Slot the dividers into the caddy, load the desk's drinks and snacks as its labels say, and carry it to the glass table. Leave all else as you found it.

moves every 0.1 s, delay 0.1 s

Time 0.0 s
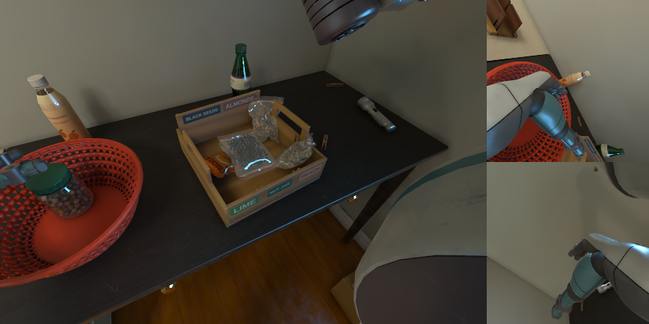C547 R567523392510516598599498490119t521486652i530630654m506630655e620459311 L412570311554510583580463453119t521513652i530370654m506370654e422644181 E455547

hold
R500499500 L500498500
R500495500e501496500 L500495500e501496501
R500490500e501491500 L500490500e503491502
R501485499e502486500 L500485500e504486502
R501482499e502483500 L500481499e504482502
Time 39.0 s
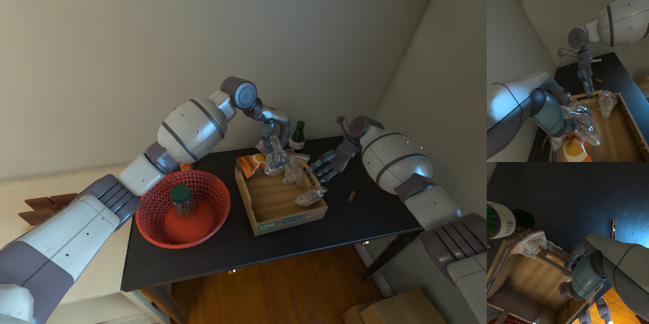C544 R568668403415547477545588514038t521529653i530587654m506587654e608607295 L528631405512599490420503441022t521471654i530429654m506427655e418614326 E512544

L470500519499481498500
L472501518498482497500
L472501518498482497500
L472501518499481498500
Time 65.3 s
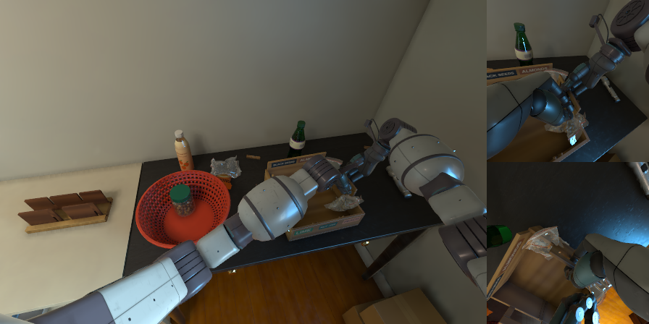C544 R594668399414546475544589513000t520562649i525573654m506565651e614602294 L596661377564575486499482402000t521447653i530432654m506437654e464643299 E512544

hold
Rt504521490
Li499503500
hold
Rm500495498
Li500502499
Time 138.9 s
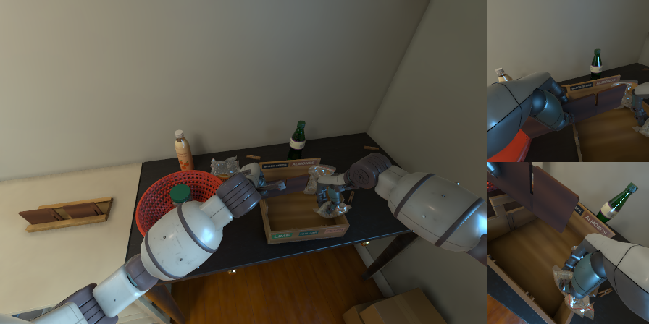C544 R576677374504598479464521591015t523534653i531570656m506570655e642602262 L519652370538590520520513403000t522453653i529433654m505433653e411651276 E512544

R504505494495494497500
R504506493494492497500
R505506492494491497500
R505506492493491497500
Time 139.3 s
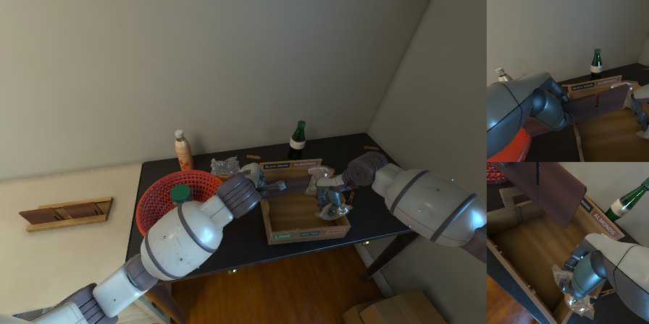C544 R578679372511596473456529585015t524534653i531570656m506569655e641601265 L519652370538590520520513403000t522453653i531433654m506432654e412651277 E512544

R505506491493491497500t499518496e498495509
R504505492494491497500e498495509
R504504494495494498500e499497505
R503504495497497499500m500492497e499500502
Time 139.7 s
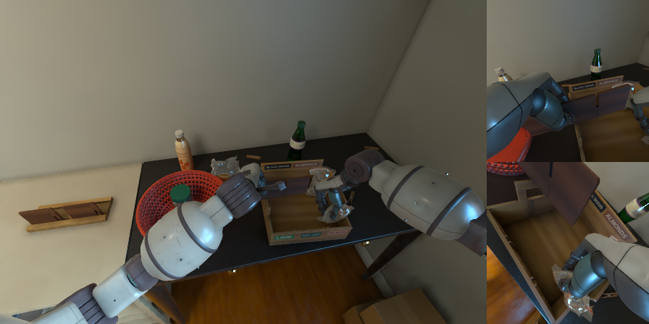C544 R579680369518593468448536577015t525534654i531570656m506569655e640600268 L519652370538590520520513403000t522453653i531433654m506432654e412651276 E512544

Rt498517496e500500499
R503502497t497516496i499485495m500493498
Rt497516496
R502502498t497515496i499486496
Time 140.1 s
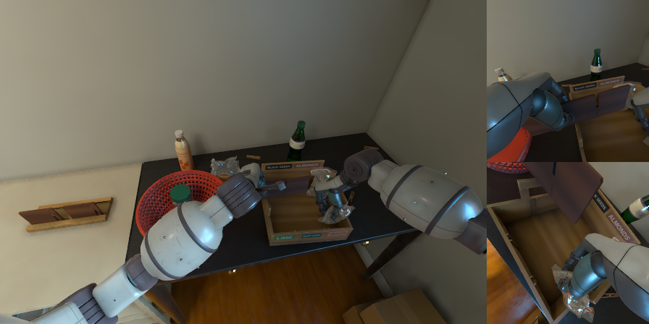C544 R579681369518593468448537577015t526534654i531569656m506568655e640600269 L519652370538590520520513403000t522453653i531433654m506432654e412651277 E512544

Rt497513497i499488496
Rt496511497i499489496m500495498
Rt496510498i499491497m500495499
Rt496509498i499492498m500496499
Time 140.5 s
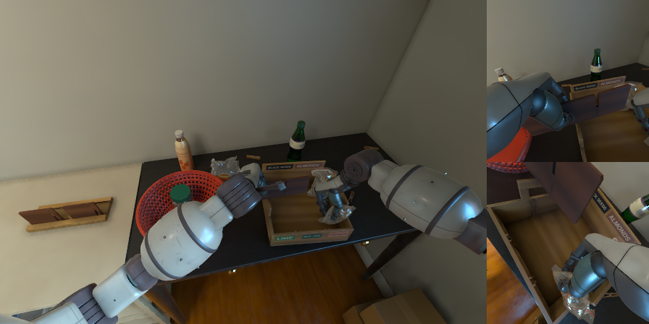C544 R579681369518593468448537577016t525532654i530569656m505568655e640600269 L519652370538590520520513403000t522453653i531433654m506432654e411651277 E512544

Rt496509498
Rt496508499
Ri500492498
Ri500493498
hold
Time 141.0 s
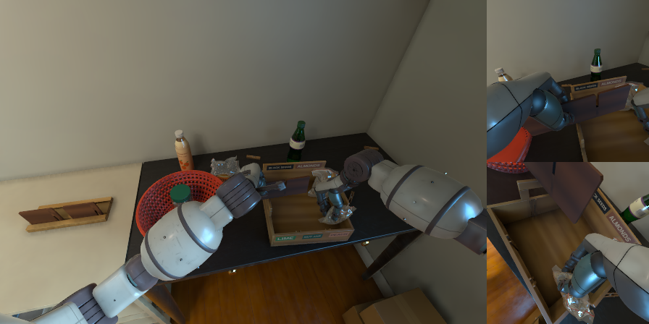C544 R579681369518593467448537577017t525530655i530568656m505568655e640600269 L519652370538590520520513403000t522453653i531433654m506432654e411651277 E512544

hold
Rt497509498
Li498514495m501509496
hold
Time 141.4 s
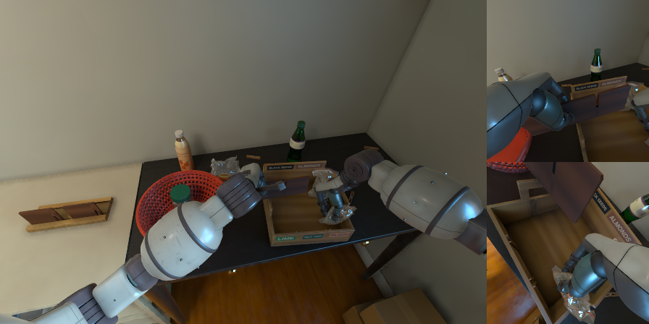C544 R579681369518593467448537577017t524530655i530568656m505568655e640600269 L519652370538590520520513403000t522453653i531433654m506432654e411651277 E512544

hold
hold
hold
hold
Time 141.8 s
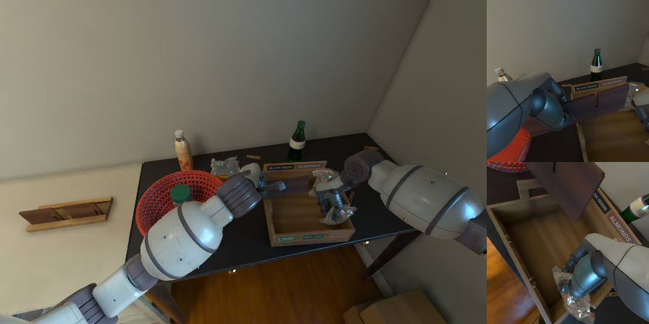C544 R579681368518593467448537577017t524530655i530568656m505568655e640600269 L519652370538590520520513403000t521453653i529433654m506432654e411651277 E512544

R500501503502503501500
R500500506504506503500
R499500508505507503500 Lt501480493i500515493
R499500509506507503500
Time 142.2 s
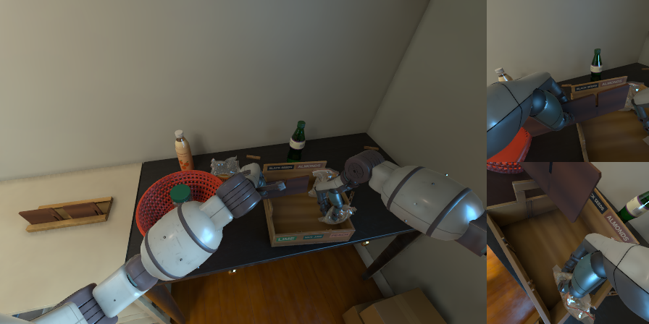C544 R579681370515594470452534581017t524530655i530567656m505567655e641601267 L519652370538590520520513403000t521453653i529433654m506432654e411651277 E512544

R499500509506507503500
R499500509506507503500
R499501508505507503500t497509498
R499501508505506503500
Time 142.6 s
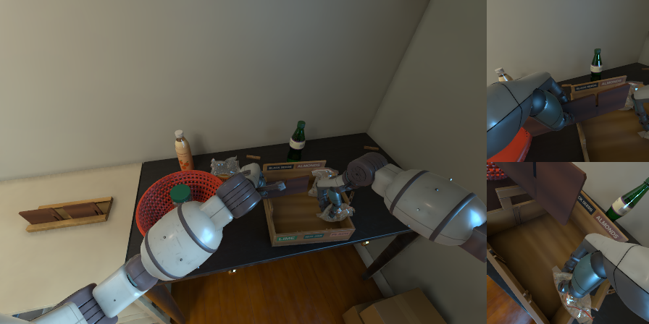C544 R578681374508597476459525588017t524529655i530567656m505567655e641602264 L519652370538590520520513403000t521454653i529433654m506433654e411651277 E512544

R499500506 L500498501
R499500503502501501500 L500492501
L501482501
L499473501
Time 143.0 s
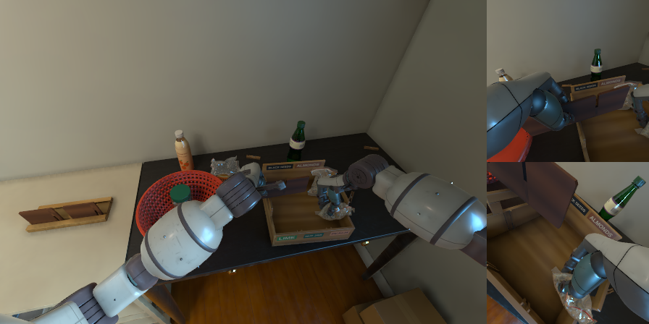C544 R578680375505598479463521591017t523529655i530566656m505566655e641603263 L519650370538591520520513403000t521454653i529433654m506433654e412650278 E512544

L491468506500500498500e497493514
L481469514499500495500e486490512
L467478523498500491500e473488504
L457485530498500488500e464488495
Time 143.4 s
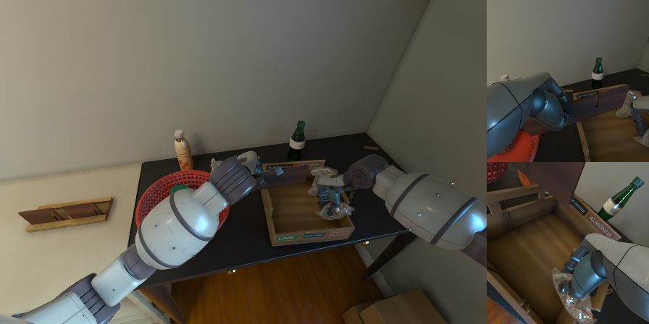C544 R578680376505598480463521591017t523529654i530566656m505566655e641603263 L514638374542589519520512403000t521454653i529433654m506433654e407647282 E512544

L451493533498501487500t501479492i500513494e460488489
L450494533499501486500e461487488
L449495530499500487500e461485486
L447495526499500489500
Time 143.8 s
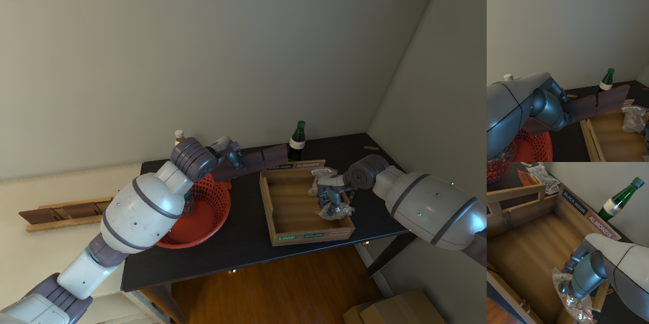C544 R578680375505598480463521591017t523529654i530566656m505566655e641603263 L495634387557580516521505402000t521454653i530433654m506433654e392641278 E512544

L445495520499500491500
L443498515499500492500
L443499508500499494500
L443498503500499496500
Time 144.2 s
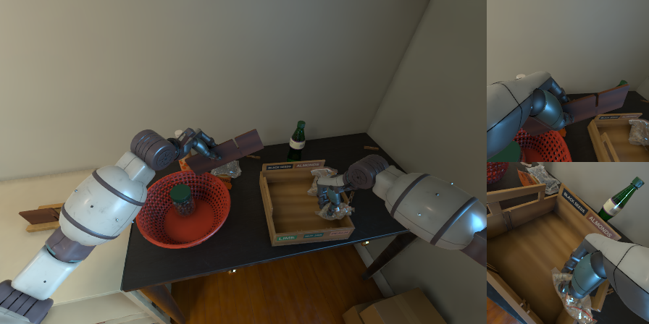C544 R578681376505598480463521591017t523529654i530566656m505567655e641603263 L473632395567573514521500402000t521454653i530433654m506433654e376634271 E512544

L443499497e460476475
L443500494500500499500e460473473
L443500492
R500500500 L444499492
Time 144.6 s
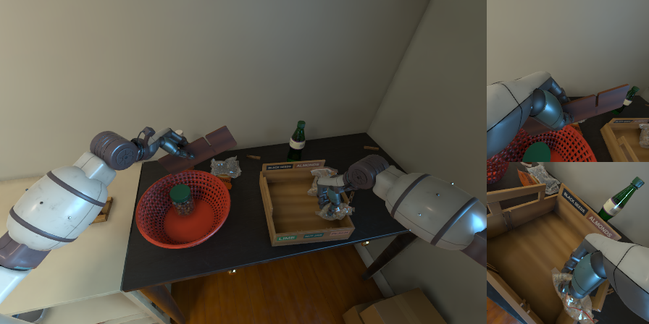C544 R578680375505598480463521591017t523529654i530566656m505567655e641603263 L450632393569571515521500402000t521454653i530433654m506433654e360623260 E512544

L444500491
L444501491500499500500
L444500491
L444500491
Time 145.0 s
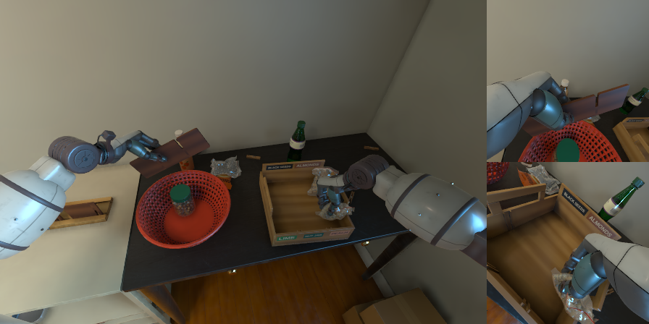C544 R578680375505598480463521591017t523529654i530566656m505567655e641603263 L426632390569570516522500402000t521454653i530433654m506433654e350613249 E512544

L444500492
L444500492
L444501491
L444501491t502479493i500513495m500509495
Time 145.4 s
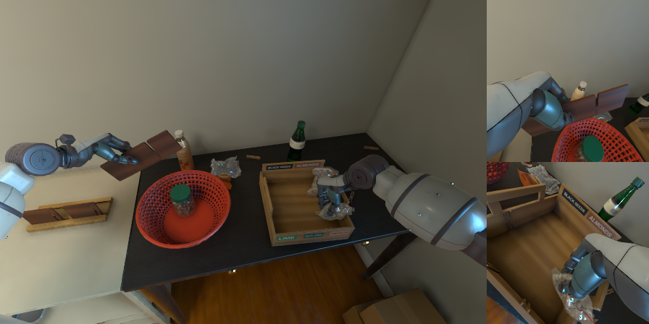C544 R578680375505598480463521591017t523529654i530566656m505567655e641603263 L403632386569570516522500403000t521454653i530433654m506433654e345607239 E512544

L444501492
L444501492500500501500
L444504492500499503500
L445506493500499505500
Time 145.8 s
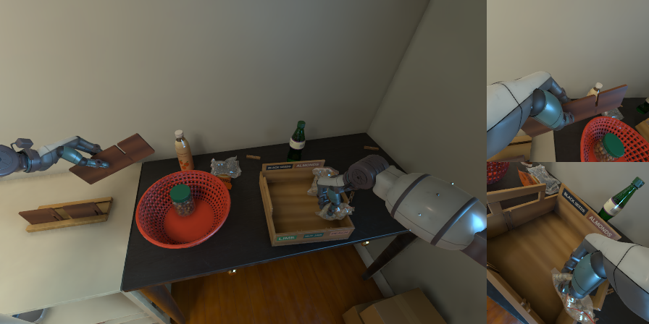C544 R578680375505598480463521591017t523529654i530566656m505567655e641603263 L380632383569571516522500403000t522454653i531433654m506433654e345607234 E512544

L446509495500499506500e497495496
L447512496501499508500e496493499
L447515497501499510500
L449518498501499512500
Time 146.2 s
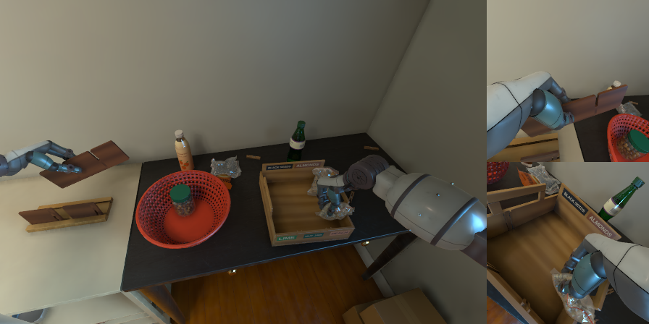C544 R578681376505598480463521591017t524529654i530566656m505567655e641603263 L357637381562577518523504403000t522454653i531433654m506433654e344606233 E512544

L450521499501499514500
L451523500501498516500
L453524500501498516500
L456526500501498515500e497496504
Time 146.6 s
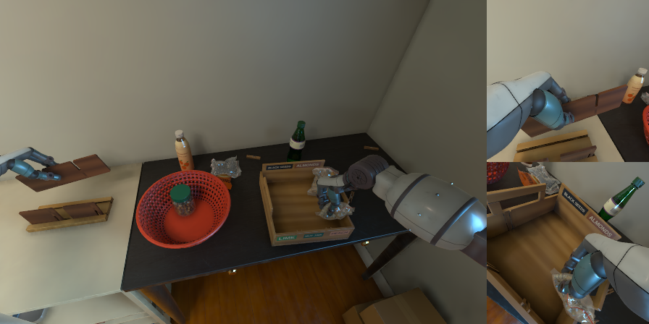C544 R578681376505598480463521591017t524529654i530566656m505567655e641603263 L335646380545587520524510403000t522454653i531433654m506433654e343605234 E512544

L466530501501499512500
L477535501501499508500
L489536501500499504500
L497537500
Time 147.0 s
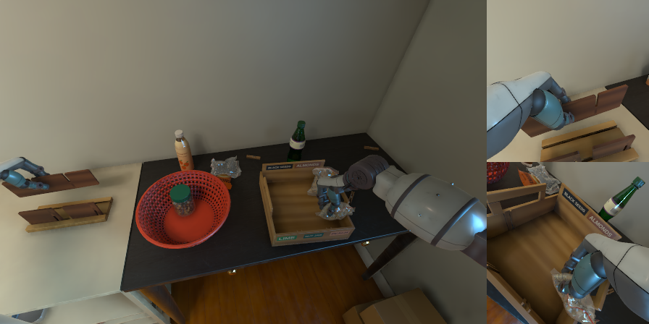C544 R578680375505598480463521591017t524529654i530566656m505567655e641603263 L322659380533592522523514404000t522454653i531433654m506433654e344607236 E512544

L500536500
L501534500
L501521500
hold
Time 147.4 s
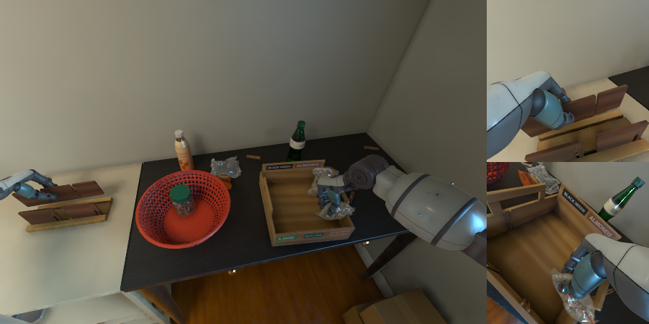C544 R578680375505598480463521591017t523529655i530566656m505567655e641603263 L322673380532592521523514404000t522454653i531433654m506433654e348613238 E512544

hold
hold
hold
hold
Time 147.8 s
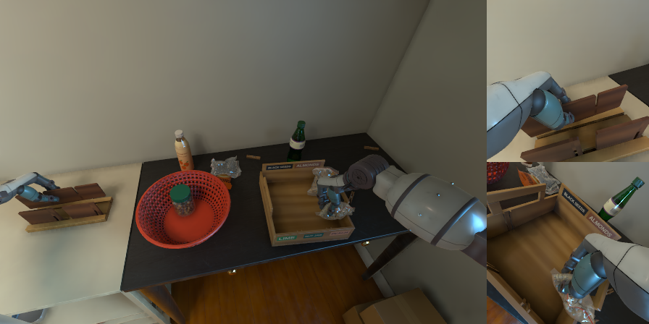C544 R578680375505598480463521591017t523529655i530566656m505567655e641603263 L322674380532592521523514404000t522454653i531433654m506433654e348612238 E512544

hold
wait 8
L500504501498502499500
L501507502495505497500t502478492m500508497
L501509504493506496500
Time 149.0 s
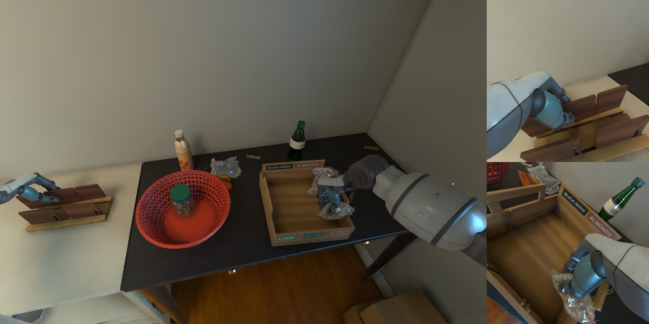C544 R578680375505598480463521591017t524529654i530566656m505567655e641603263 L322675380534593517521511403000t522454653i531433654m506433654e348612241 E512544

L501508503494505497500
L501505501496503498500
hold
hold
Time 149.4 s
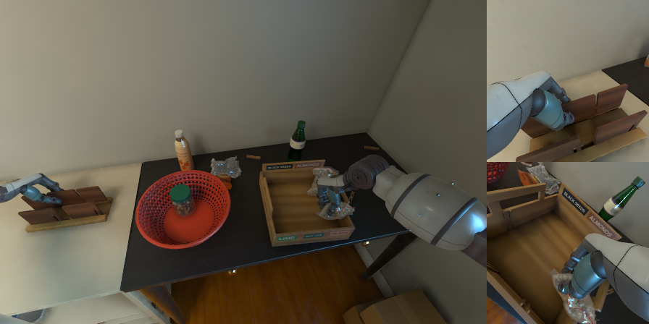C544 R578680375505598479463521591017t524529654i530566656m505567655e641603263 L323677381538592510516504401000t522454653i531433654m505433654e348611247 E512544

hold
hold
L500500501
hold
hold
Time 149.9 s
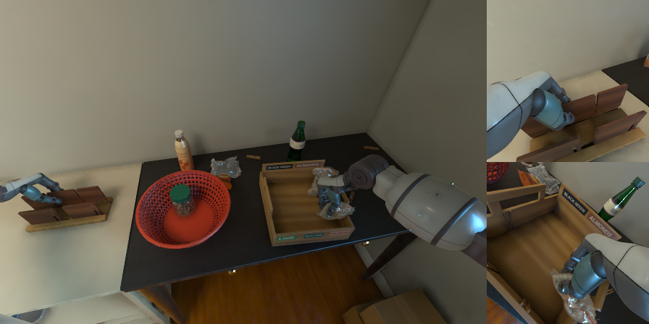C544 R578680375505598480463521591017t524529654i530566656m505567655e641603263 L323677381538592510516504401000t522454653i531433654m505433654e348611247 E512544

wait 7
L500502500500500501500
L500503500500500502500
L501505500
L501504501501500501500
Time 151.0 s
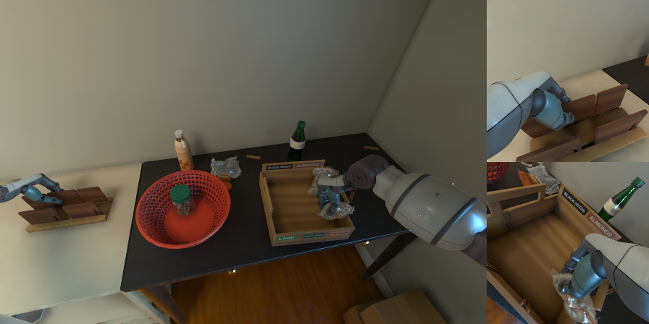C544 R578680375505598480463521591016t524529654i530566656m505567655e641603263 L322678381536593510516504401000t522454653i531433654m505433654e348611247 E512544

L500505500
L500504500
L500505500
L500505500
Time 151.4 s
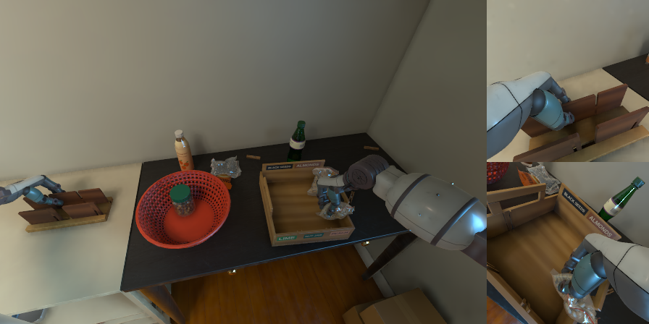C544 R578680375505598480463521591016t524529654i530566656m505567655e641603263 L323680381535593511516505401000t522454653i531433654m505433654e349612247 E512544

L500505500
L500504500
L500503500
hold
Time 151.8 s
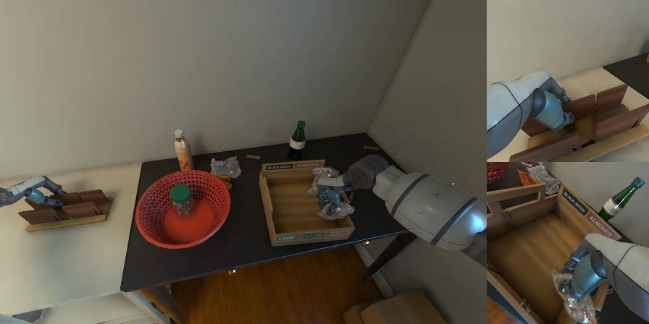C544 R578680375505598480463521591016t524529654i530566656m505567655e641603263 L323682381535593511516505401000t522454653i531433654m505433654e350613247 E512544

hold
hold
hold
hold
Lm501509495
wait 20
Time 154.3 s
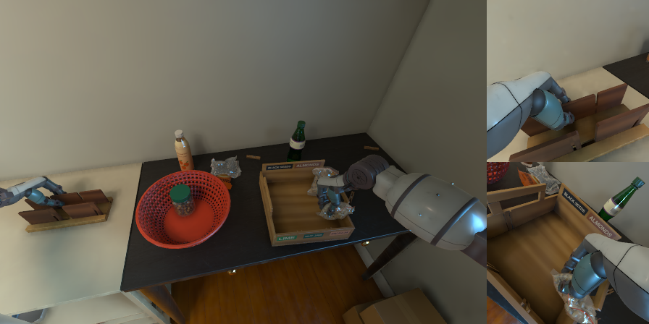C544 R578680375505598480463521591016t524530654i530566656m505566655e641603263 L323682381535593511516505401000t522454653i531433654m505434654e349613247 E512544

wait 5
Lt502479492
Lt501490497i499506498m501504498
Lt500501500i500499500m500500501
Lm500499500
hold
Lt500500499i500499500m500499499
Lt500501500i500498500m500498500
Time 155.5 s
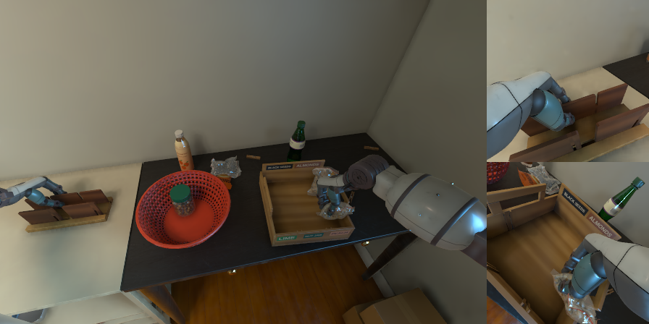C544 R578680375505598480463521591016t524530654i530566656m505566655e641603263 L323682381535593511516505401004t522456653i531431654m505432654e350613247 E512544

Lt500505500i500494500m500494500
Lt500509500i500491500m500490500
Lt500509500i499490500m500489500
Lt500505500
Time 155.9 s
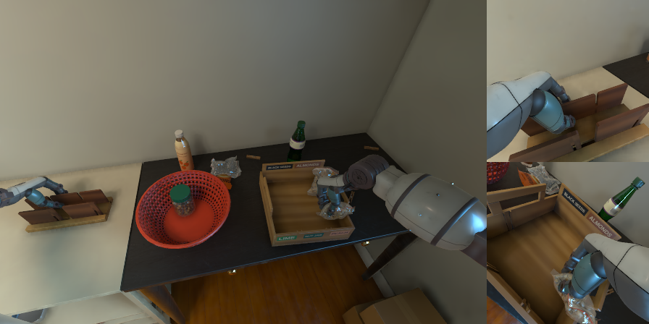C544 R578680375505598480463521591016t524530654i530566656m505566655e641603263 L323682381535593511516505401021t522464653i531422654m505422654e350613247 E512544

hold
hold
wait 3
Rt498509499
L500494500e495493499
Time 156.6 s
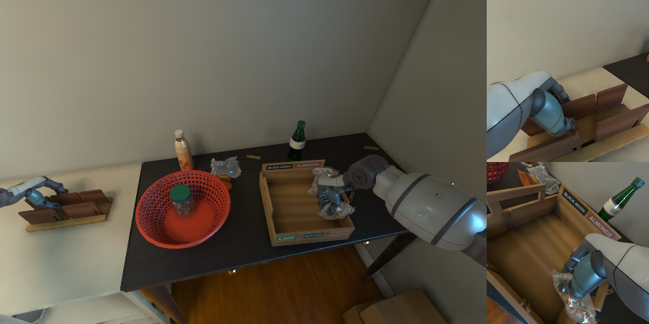C544 R578680375505598480463521591016t523530654i530566656m505567655e641603263 L323682381535593511516505401026t522466653i530419654m505419654e350613247 E512544

L500485500e492489497
L500473500
L500467500
L502458501
